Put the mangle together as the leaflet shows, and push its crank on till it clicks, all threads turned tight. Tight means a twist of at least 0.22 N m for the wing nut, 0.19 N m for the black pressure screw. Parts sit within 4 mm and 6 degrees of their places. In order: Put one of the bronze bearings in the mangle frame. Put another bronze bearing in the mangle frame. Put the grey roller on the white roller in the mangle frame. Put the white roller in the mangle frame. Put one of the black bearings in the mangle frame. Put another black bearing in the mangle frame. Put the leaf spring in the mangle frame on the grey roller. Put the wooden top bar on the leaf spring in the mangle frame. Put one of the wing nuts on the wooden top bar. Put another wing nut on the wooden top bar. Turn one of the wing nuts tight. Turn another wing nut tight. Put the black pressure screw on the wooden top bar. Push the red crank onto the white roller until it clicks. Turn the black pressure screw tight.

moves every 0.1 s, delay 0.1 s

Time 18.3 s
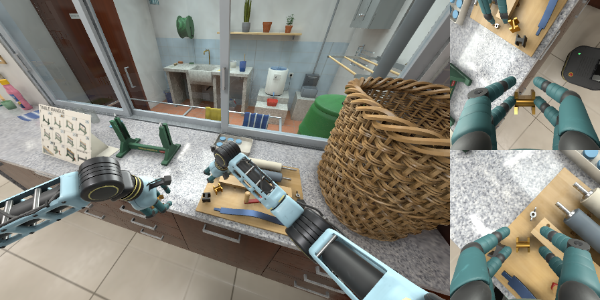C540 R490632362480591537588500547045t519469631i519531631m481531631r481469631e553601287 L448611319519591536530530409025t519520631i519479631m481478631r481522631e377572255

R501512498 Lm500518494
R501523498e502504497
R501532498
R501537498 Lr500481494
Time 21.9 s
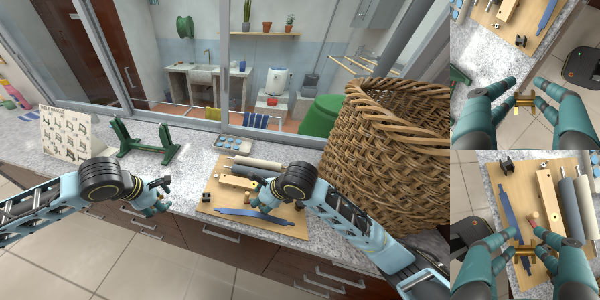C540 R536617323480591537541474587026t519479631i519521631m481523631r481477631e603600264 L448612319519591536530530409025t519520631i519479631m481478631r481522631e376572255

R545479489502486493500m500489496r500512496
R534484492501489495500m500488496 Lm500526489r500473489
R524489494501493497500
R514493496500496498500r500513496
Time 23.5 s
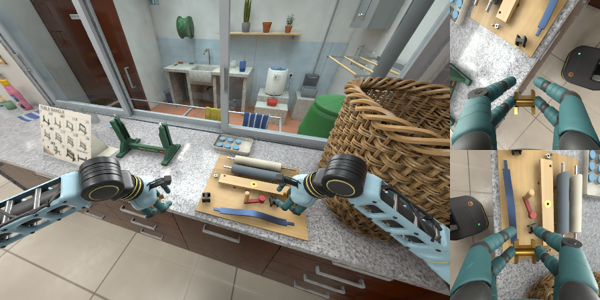C540 R548611320480591536528470591026t519479631i519521631m481522631r481477631e614590256 L448612319518591536530530409025t519520631i519479631m481478631r481522631e376572256

hold
Rr500517494 Lm500529487r500470487
Rm500483495r500518494 B500501500
B501502499
Rm500483494 B501503499
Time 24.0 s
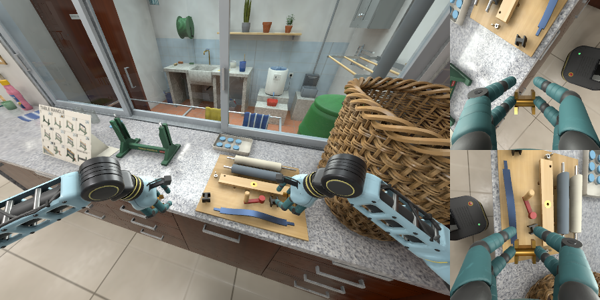C540 R548611320480591536528470591026t519479631i519521631m481522632r481478631e614590257 L448612319518591536530530409025t519520631i519479631m481478631r481522631e376572256

Rr500519494 B502505499
Rm500482494 Lm500530487r500470486 B502506499
Rr500519493 Lr500469486 B503507498
B503508498
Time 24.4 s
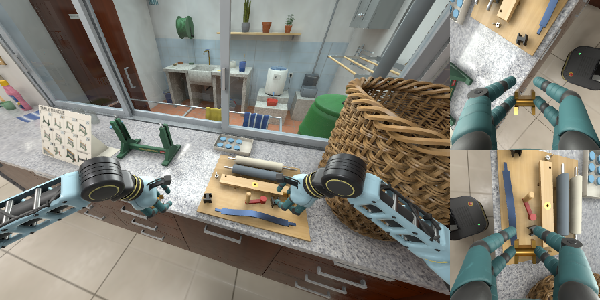C540 R548611320480591536528470591026t519479631i519521631m481522632r481478632e614590257 L448612319518591536530530409025t519520631i519479631m481478631r481522631e376572256

Rr500520493 Lm500530486 B504509498
Rm500481493 B504510497
Lm500531486 B504510497
B504510497
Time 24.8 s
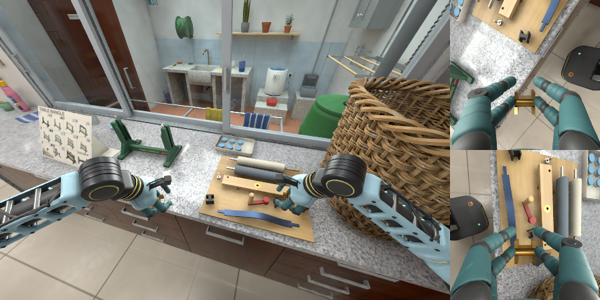C540 R548611320480591536528470591026t519479631i519521631m481522631r481478631e614590256 L448612319518591536530530409025t519520631i519479631m481478631r481522631e376572256

Rr500521493 Lr500468486 B504509498
Rm500480493r500521492 B503509498
B503509498
Lr500468485 B503508498
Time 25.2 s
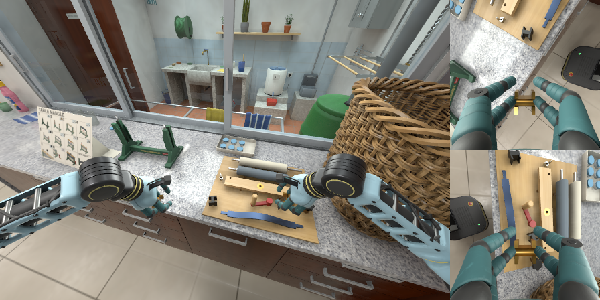C540 R548611320480591536528470591026t519479631i519521631m481522631r481478631e614590256 L448612319518591536530530409025t519520631i519479631m481478631r481522631e376572256

Rm500480492 Lm500532485 B503507498
Rm500479492r500522492 B502506498
B502505499
B501503499
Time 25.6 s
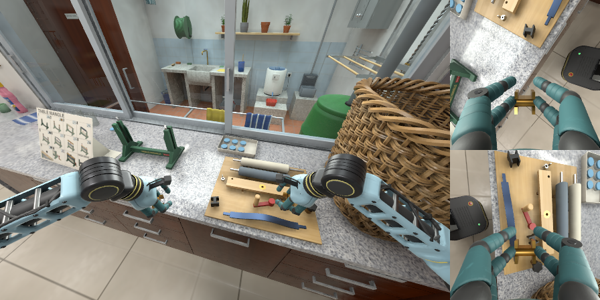C540 R548611320480591536528470591026t519479631i519521631m481522631r481478631e615590256 L448612319519591536530530409025t519520631i519479631m481478631r481522631e377572255

Rr500523491 Lr500467484 B501502499
Rm500478492 L501499498
B501501500
Rm500478491 Lm500533484 B501502500
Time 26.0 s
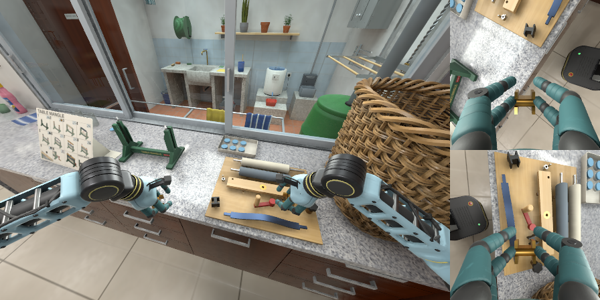C540 R548611320480591536528470591026t519479631i519521631m481522631r481478631e614590257 L448612319518591536530530409025t519520631i519479631m481478631r481522631e376572256

B501504499
Rr500524491 B502505499
B502507498
Rm500477491r500524490 B503508498
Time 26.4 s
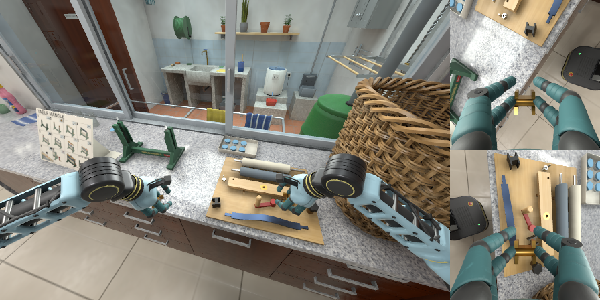C540 R548611320480591536528470591026t519479631i519521631m481522631r481478631e614590257 L448612319518591536530530409025t519520631i519479631m481478631r481522631e376572256

Lm500534484r500466483 B503508498
Rr500525490 B504509498
B504510497
Lm500534483 B504510497
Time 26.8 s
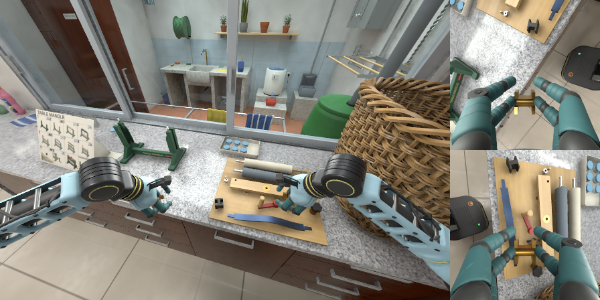C540 R548611320480591536528470591026t519479631i519521631m481522631r481478631e614590257 L448612319518591536530530409025t519520631i519479631m481478631r481522631e376572256

B503509498
Rm500476490r500525489 B503509498
Rr500526489 B504509497
Lm500535483 B504509497
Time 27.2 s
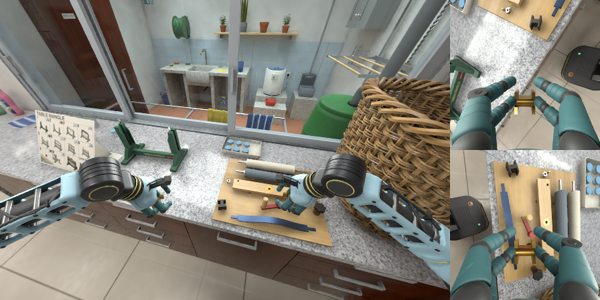C540 R548611320480591536528470591026t519479631i519521631m481522631r481478631e615590257 L448612319519591536530530409025t519520631i519479631m481478631r481522631e377572255

Lr500465482 B503508498
Rm500475490 B502507499
B502506499
Rr500527489 Lm500535482 B502504499
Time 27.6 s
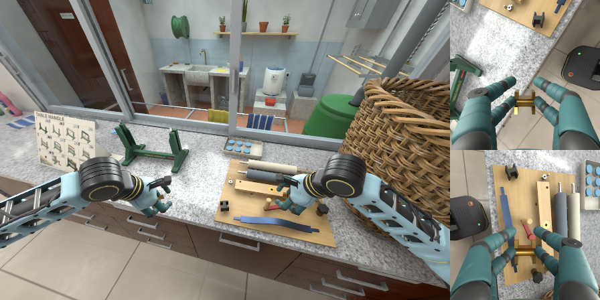C540 R548611320480591536528470591026t519479631i519521631m481522631r481478631e614590256 L448612319519591536530530409025t519520631i519479631m481478631r481522631e376572255

B501503499
Rm500474489
Rr500527488 Lm500536482
Lr500464481 B501501500
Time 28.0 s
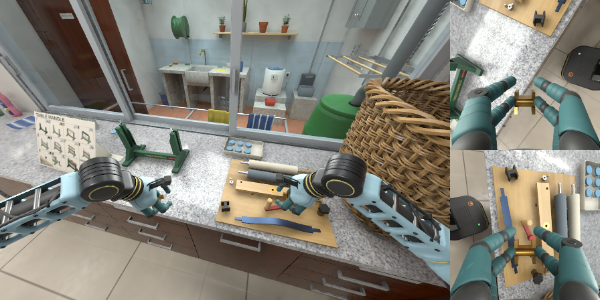C540 R548611320480591536528470591026t519479631i519521631m481522631r481478631e614590256 L448612319519591536530530409025t519520631i519479631m481478631r481522631e376572255

B502503499
Rr500528488 B502505499
B502506498
Rm500473489 Lm500536481 B502507498
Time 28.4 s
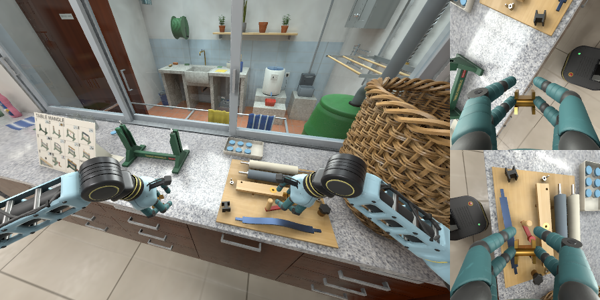C540 R548611320480591535528471591026t519479631i519521631m481522631r481478631e614590256 L448612319518591536530530409025t519520631i519479631m481478631r481522631e376572256

B503508498
Rm500473488 B504509498
Rr500529487 Lm500537481 B504509498
B504509497
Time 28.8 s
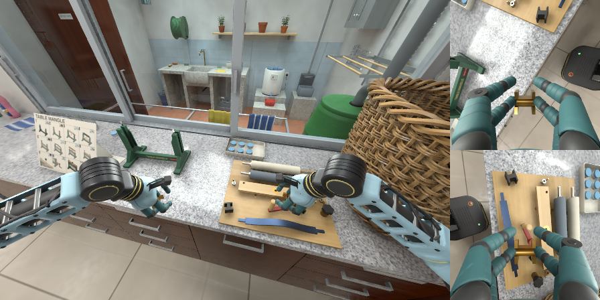C540 R548611320480591536528470591026t519479631i519521631m481522631r481478631e614590257 L448612319518591536530530409025t519520631i519479631m481478631r481522631e376572256

B504510497
Rm500472488 B503510497
B503509498
B503508498
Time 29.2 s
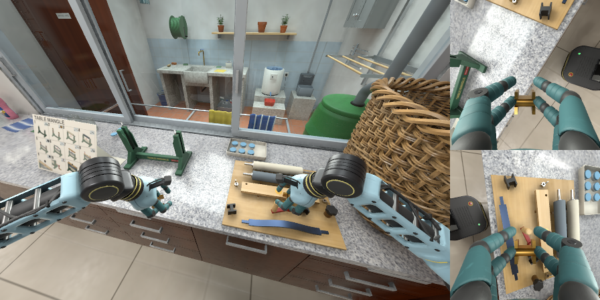C540 R548611320480591536528470591026t519479631i519521631m481522631r481478631e615590256 L448612319519591536530530409025t519520631i519479631m481478631r481522631e377572255

Rr500530487 Lm500537480r500463480 B503508498
R501500499m500472487 B503507498
Rm500471487r500530486 B502506499
B502504499
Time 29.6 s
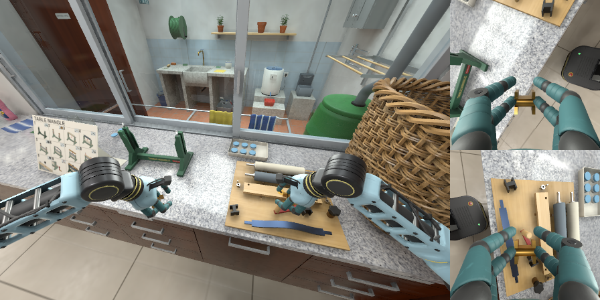C540 R548611320480591535528470591026t519479631i519521631m481522631r481478631e614590256 L448612319519591536530530409025t519520631i519479631m481478631r481522631e376572255

B501503499
Rr500531486
B501504499
B504511497
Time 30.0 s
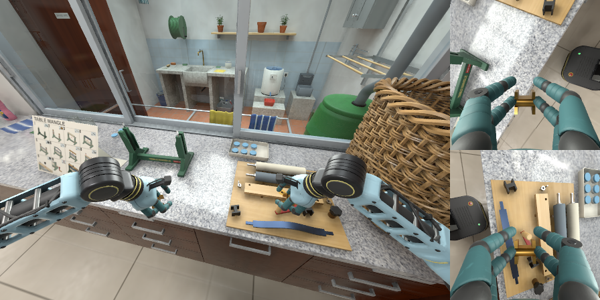C540 R548611320480591536528470591026t519479631i519521631m481522631r481478631e614590257 L448611319518591536530530409025t519520631i519479631m481478631r481522631e376572256

B508520495
Rm500470486 B512530492
Rr500531485 B516539490
Rr500532485 B519547488
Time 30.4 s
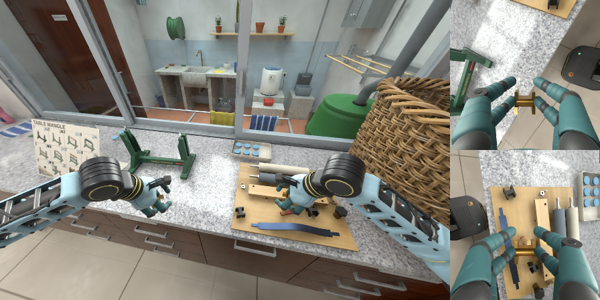C540 R547612321480591536528470591026t519479631i519521631m481522631r481478631e612590258 L447611320518591536530530409025t519520631i519479631m481478631r481522631e375572256

B521553487
B523558485
Rm500469486 B524561484
B525563483
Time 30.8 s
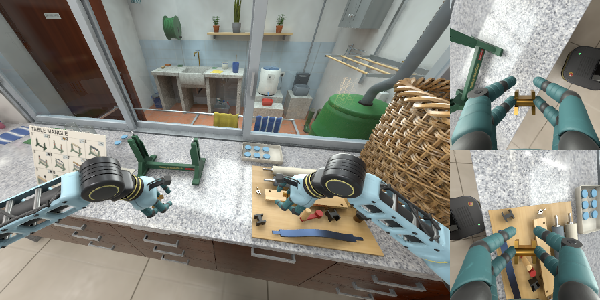C540 R548611320480591536528470591026t519479631i519521631m481522631r481478631e614590257 L448612319518591536530530409025t519520631i519479631m481478631r481522631e376572256

B526564483
Rm500469485r500533484 B526563483
B524560484
B522555486
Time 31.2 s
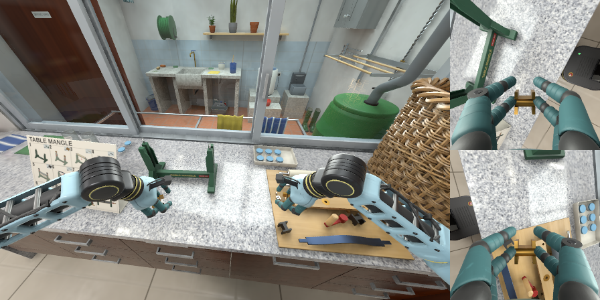C540 R548611320480591535528470591026t519479631i519521631m481522631r481478631e615590256 L448612319519591536530530409025t519520631i519479631m481478631r481522631e377572255

Rm500468485 B520550487
B517543489
B514535491
B510526493
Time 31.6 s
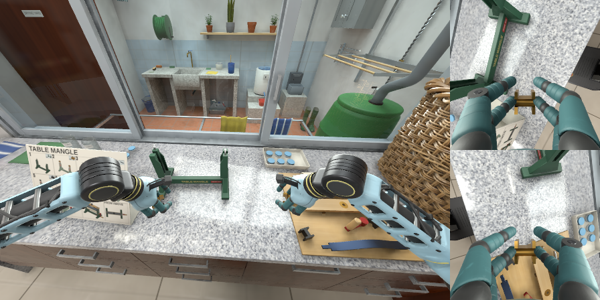C540 R549611320480591535528470591026t519479631i519521631m481522631r481478631e616590256 L449612319519591536530530409025t519520631i519479631m481478631r481522631e378572255

Rr500534484 B506516495
B502507498
Rm500468484r500534483
Rm500467484
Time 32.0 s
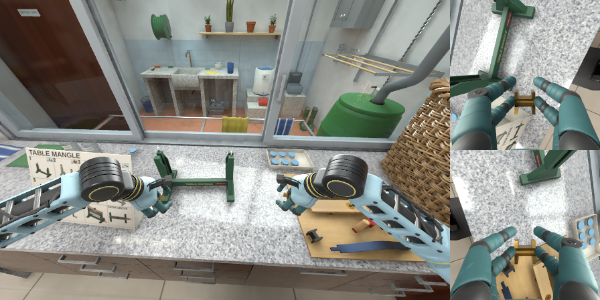C540 R549611320480591536528470591026t519479631i519521631m481522631r481478631e615590256 L449612319519591536530530409025t519520631i519479631m481478631r481522631e377572256

hold
hold
hold
Rr500535483
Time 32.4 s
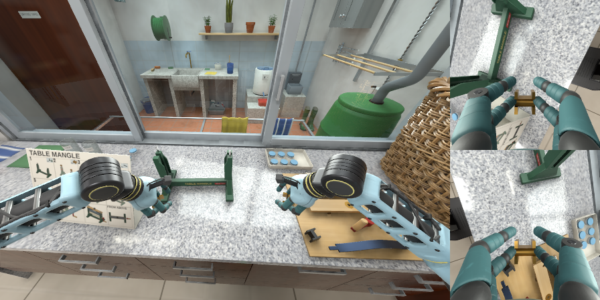C540 R548611320480591535528470591026t519479631i519521631m481522631r481478631e614590256 L448612319519591536530530409025t519520631i519479631m481478631r481522631e376572256

hold
hold
Rm500466483r500535482
hold
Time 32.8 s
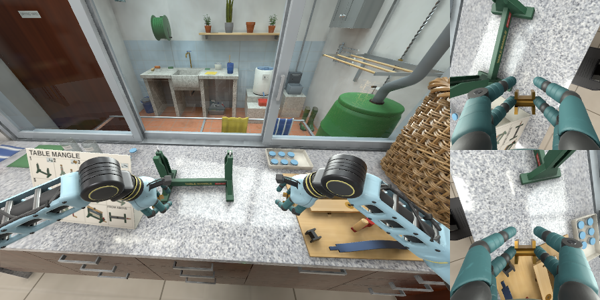C540 R548611320480591536528470591026t519479631i519521631m481522631r481478631e614590257 L448612319518591536530530409025t519520631i519479631m481478631r481522631e376572256

hold
R497496502500503501500 L499494500500498499500
R494491505499506501500 L499487501499495499500
R489482511499511502500 L498476504499489498500
R483475518498516503500m500465483r500536482 L497466507498484497500
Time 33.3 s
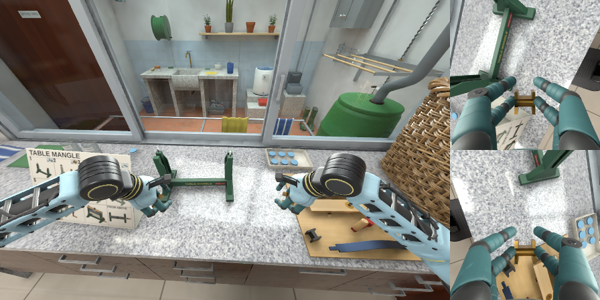C540 R547610322481591536531471590026t519479631i519521631m481522631r481478631e612592260 L448609320518591536533529410025t519520631i519479631m481478631r481522631e377572257

R476465526498522505500e469495553 L496454512497479495500
R470458532497528507500m500465482e468479561 L494445516497474494500
R466452536497532507500r500536481e467464563 L492443523497470493500
R464451538498534508500e463455560 L490447530497468493500
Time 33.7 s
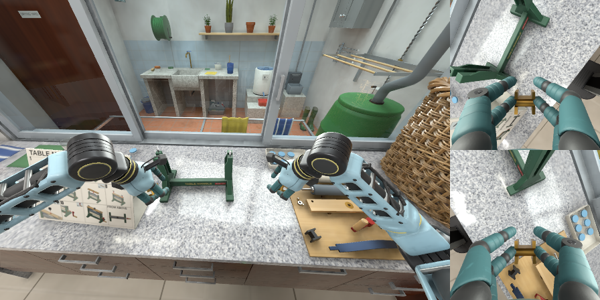C540 R538597332486592537559478578026t519479631i519521631m481522631r481478631e602587278 L446592325514592537559523423025t519520631i519479631m481478631r481522631e380571265

R461456541499535508500e463451552 L486457540497467492500
R459464543500536509500m500464482e462449544 L483468548497467492500
R457476547500536510500e458453537 L480481557498466492500
R456486549501536510500e453465530 L478492562499466492500
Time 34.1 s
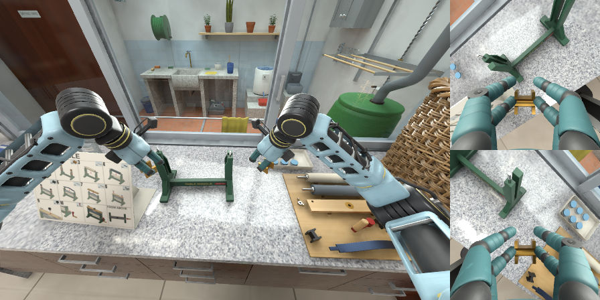C540 R527586344492592539583485553026t519479631i519521631m481522631r481478631e589572294 L442581337509592537582514445025t519520631i519479631m481478631r481522631e387569276

R457497549502534510500m500464481r500537481e449478524 L478502564500467493500
R458505546502531509500 L478510561501468493500
R464509539503527508500 L481514553502472494500
R470510531503522506500r500537480 L484515543502476495500
